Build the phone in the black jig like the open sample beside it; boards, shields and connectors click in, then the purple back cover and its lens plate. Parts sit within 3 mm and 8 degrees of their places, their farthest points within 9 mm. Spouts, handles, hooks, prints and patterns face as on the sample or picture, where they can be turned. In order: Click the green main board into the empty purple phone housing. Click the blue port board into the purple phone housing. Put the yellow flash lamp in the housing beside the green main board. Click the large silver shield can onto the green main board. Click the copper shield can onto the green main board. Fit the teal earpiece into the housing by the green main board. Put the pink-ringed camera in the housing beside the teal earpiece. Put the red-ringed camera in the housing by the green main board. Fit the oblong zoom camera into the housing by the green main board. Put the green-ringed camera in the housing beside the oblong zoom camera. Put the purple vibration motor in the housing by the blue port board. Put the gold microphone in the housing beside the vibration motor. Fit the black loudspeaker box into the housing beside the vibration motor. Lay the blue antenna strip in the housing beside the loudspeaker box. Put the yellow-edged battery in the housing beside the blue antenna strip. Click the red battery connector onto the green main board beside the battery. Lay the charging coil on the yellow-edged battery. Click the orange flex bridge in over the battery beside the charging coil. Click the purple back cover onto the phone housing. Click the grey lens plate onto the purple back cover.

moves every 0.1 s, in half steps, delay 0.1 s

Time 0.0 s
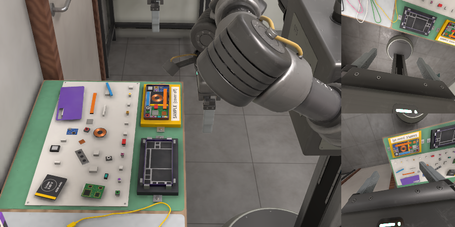C542 R493667538500600500502500400110e540587579 L525666431500600500498500600110e529586369

hold
R500496500 L500496500
R500486500e500486500 L500486500e500486500
R500470500e500470500 L500470500e500470500
R500456500e500456500 L500456500e500456500
R502446499e502450499 L502446499e504450498
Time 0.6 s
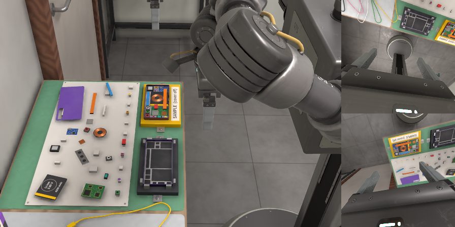C542 R493664538500600500502500400110e540585579 L524663431500600500498500600110e529583369

R502442499e504450498 L502444499e504448500
R502448499e502452499 L500448500e502452499
R500454500e500454500 L500454500e498456501
R500456500e500454500 L500456500e500456500
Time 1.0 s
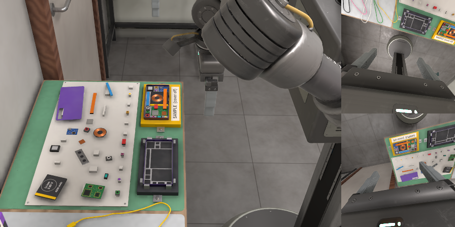C542 R494653538500600500502500400110e540575579 L525652431500600500498500600110e530573369

R500456500e500456500 L500456500e500454500
R500458500e498456501 L500458500e500456500
R500456500e500456500 L502454499e500454500
R500456500e500456500 L502456499e500456500
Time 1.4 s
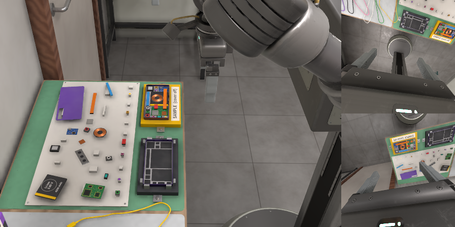C542 R493645538500600500502500400110e540566579 L524643431500600500498500600110e530564369

R500456500e500456500 L500456500e500456500
R502462499e498460501 L500462500e496460502
R500474500e495466503 L500474500e492468502
R500486500 L500488500
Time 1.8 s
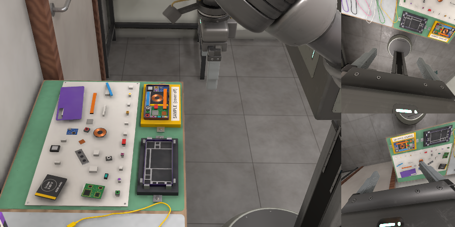C542 R493636538500600500502500400110e540557579 L525635431500600500498500600110e530555369

hold
hold
hold
hold
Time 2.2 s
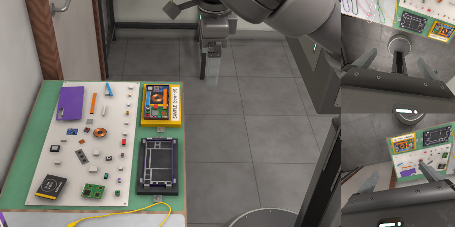C542 R493634538500600500502500400110e540554579 L524633431500600500498500600110e529553369

hold
B501500507
R500500500 B503500518
B505500532
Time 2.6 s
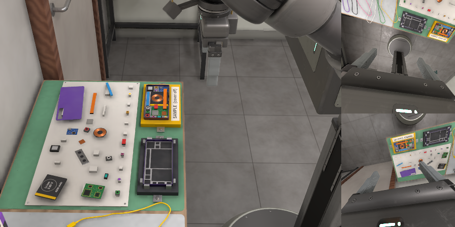C542 R493634538500600500503500400110e539554579 L525633431500600500497500600110e529553369

R497500495 B507500544
R496500493 L499500494 B509500555
B510501564
B511501571
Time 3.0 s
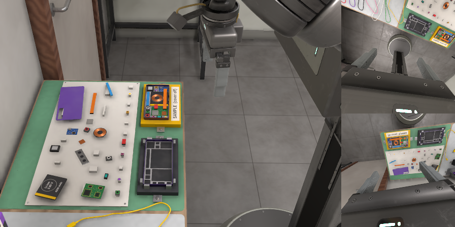C542 R482634523500600500514500401110e523554568 L526633420500600500486500599110e538553359

R501498497 B511501576
B512501578
L502500499 B512501578
B513501576
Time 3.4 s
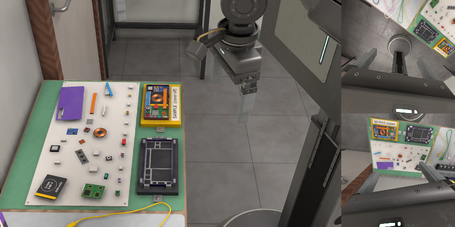C542 R468634491500600500535500406110e498554545 L533633401500600500465500594110e558553344

B512501572
B510501565
B508501557
B507501546
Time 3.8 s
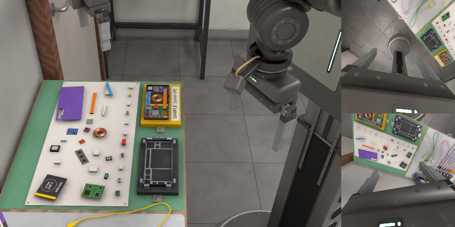C542 R460634458500600500555500416110e478554517 L543633383500600500445500584110e580553334

R503498505 B506500534
B504500522
hold
R498500505 L497498504
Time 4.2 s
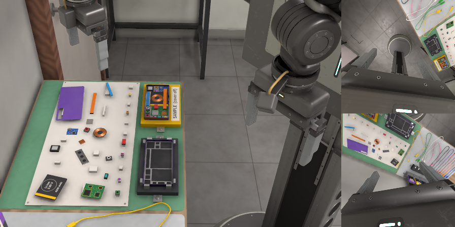C542 R459634441500600500563500423110e471554502 L550633376500600500437500577110e592553330

hold
hold
L500500500
hold
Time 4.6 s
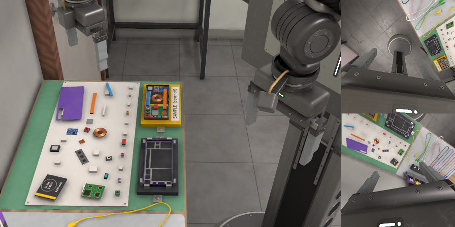C542 R459634442500600500563500423110e470554502 L550633376500600500437500577110e592553331

hold
hold
hold
hold
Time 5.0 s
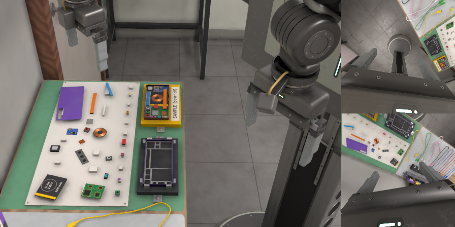C542 R459634441500600500563500423110e470554502 L550633376500600500437500577110e592553331

R498508505500490500500
R496518511500476500500
R493534521500454500500
R489546532500436500500
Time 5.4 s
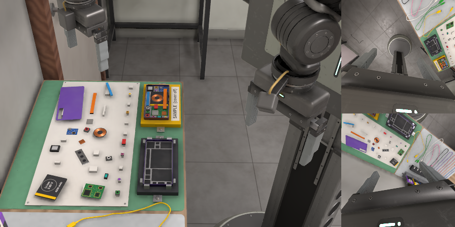C542 R459636442500600500569500428110e470555503 L550633376500600500437500577110e592553331

R485558543500422500500e486528531
R484564545500412500500e485530534
R485568547500408500500e485532534
R486568545500408500500e480546536
